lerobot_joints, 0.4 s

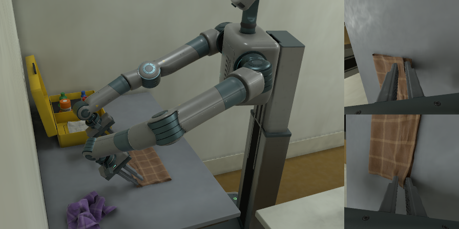R joints 74 -17 -125 12 -55 105 -77, 602 -4 30, -58 -16 -80, 77 21 -60, 16. L joints 80 34 -115 69 -56 87 -48, 527 262 29, -64 -18 -75, 72 20 -66, 16. Torso joints 764. Base. Camera 572 1495 1045, -12 -86 -49, -99 12 4
{"right_j1.pos": 73.8, "right_j2.pos": -16.8, "right_j3.pos": -125.4, "right_j4.pos": 11.6, "right_j5.pos": -54.6, "right_j6.pos": 104.7, "right_j7.pos": -77.4, "right_grip.pos": 12, "left_j1.pos": 79.9, "left_j2.pos": 33.6, "left_j3.pos": -114.6, "left_j4.pos": 69.2, "left_j5.pos": -56.0, "left_j6.pos": 87.4, "left_j7.pos": -47.6, "left_grip.pos": 12, "t1.pos": 763.5, "forward.pos": 0.0, "left.pos": 0.0, "turn_left.pos": 0.0}

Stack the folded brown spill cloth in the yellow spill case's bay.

{"right_j1.pos": 73.4, "right_j2.pos": -17.3, "right_j3.pos": -125.5, "right_j4.pos": 9.9, "right_j5.pos": -54.8, "right_j6.pos": 105.0, "right_j7.pos": -78.1, "right_grip.pos": 12, "left_j1.pos": 80.2, "left_j2.pos": 33.6, "left_j3.pos": -114.5, "left_j4.pos": 68.8, "left_j5.pos": -56.4, "left_j6.pos": 87.3, "left_j7.pos": -47.9, "left_grip.pos": 12, "t1.pos": 764.2, "forward.pos": 0.0, "left.pos": 0.0, "turn_left.pos": 0.0}
